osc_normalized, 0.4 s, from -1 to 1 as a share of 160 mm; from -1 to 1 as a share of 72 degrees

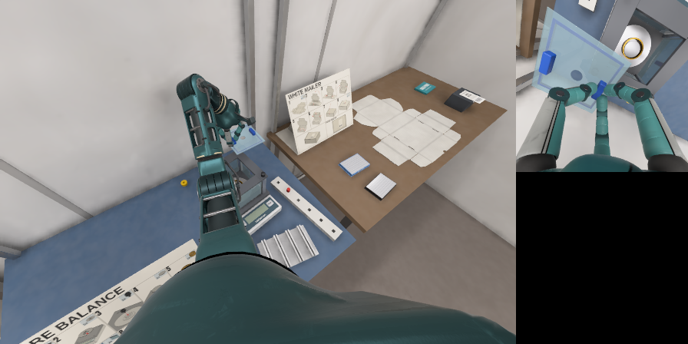R 631 -89 261, 3 -6 -100, -29 95 -6, 10, tips 0 -17 153, 10 6 150, -10 6 150. Base. Camera 104 -22 781, 56 -18 -81, -30 -95 0

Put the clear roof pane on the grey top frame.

[-0.003, 0.006, -0.002, 0.000, 0.000, 0.000, 1.00, 0.000, 0.000, 0.000, -0.006, 0.000, 0.005, 0.000, 0.000, 0.000, -0.587, -0.024, 0.070]
